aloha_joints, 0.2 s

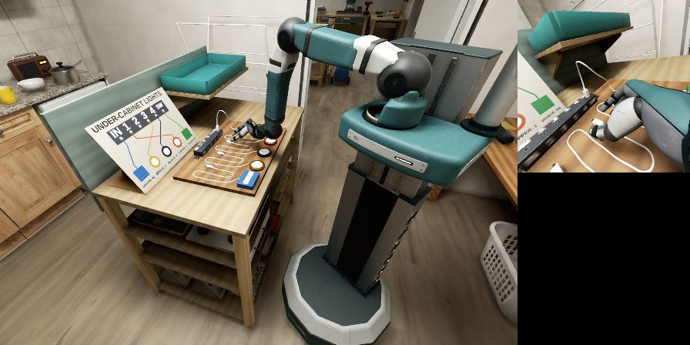R joints 81 74 100 -60 68, 199 -608 67, 66 -54 -53, -62 -78 2, 21, tips 15 22 125, 15 72 125, 7 44 74. Torso joints 822. Base. Camera 696 269 644, -46 -63 -62, -80 60 -2
[1.405, 1.293, 1.749, -1.049, 1.191, 0.22, 0.015, 0.022, 0.125, 0.015, 0.072, 0.125, 0.007, 0.044, 0.074, 0.822, 0.000, 0.000, 0.000]

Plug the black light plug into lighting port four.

[1.402, 1.354, 1.696, -1.065, 1.226, 0.22, 0.016, 0.022, 0.125, 0.015, 0.072, 0.125, 0.007, 0.044, 0.074, 0.822, 0.000, 0.000, 0.000]
